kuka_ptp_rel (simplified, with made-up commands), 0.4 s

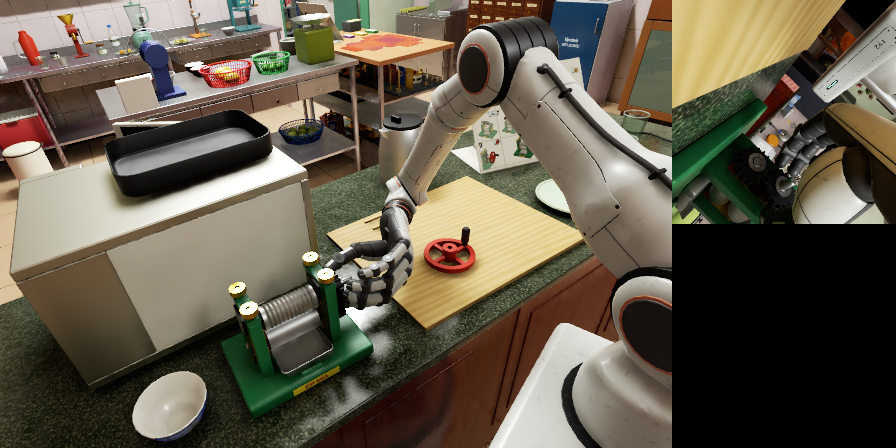R joints 28 55 92 -7 138 51, 520 16 115, 30 95 1, -93 30 -20, 54, tips 21 29 177, 30 104 178, 6 104 178, -18 104 173, -39 107 155. Torso joints 507. Base. Camera 124 413 626, 58 -59 -56, -75 -66 -9

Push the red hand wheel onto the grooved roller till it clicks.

PTP_REL {A1 4.06, A2 -1.13, A3 0.31, A4 -2.96, A5 0.29, A6 2.12}
GRIP(40.5)
SET_thumb({thumb_x 0.0, thumb_y 5.5, thumb_z 0.1})
SET_index({index_x -0.8, index_y -4.1, index_z 0.0})
SET_middle({middle_x 0.1, middle_y -5.6, middle_z 0.0})
SET_ring({ring_x 0.0, ring_y -5.4, ring_z -0.9})
SET_little({little_x 0.0, little_y -4.9, little_z 0.1})
